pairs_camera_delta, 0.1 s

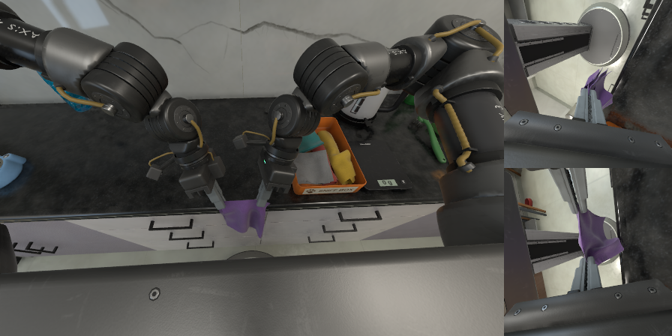R 23 79 412, -26 83 49, -12 -53 84, 2. L -77 84 408, 30 80 51, 0 -54 84, 3. Base. Head -3 56. Camera 522, 0 -56 -83

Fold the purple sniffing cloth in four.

R: position x=+1 y=+23 z=+3 rotation rx=-2.4 ry=+0.6 rz=-0.1 grip=-2 | L: position x=+1 y=+22 z=+3 rotation rx=-2.5 ry=+1.1 rz=+0.7 grip=-2 | base forward=+0 left=+0 turn_left=+0.0
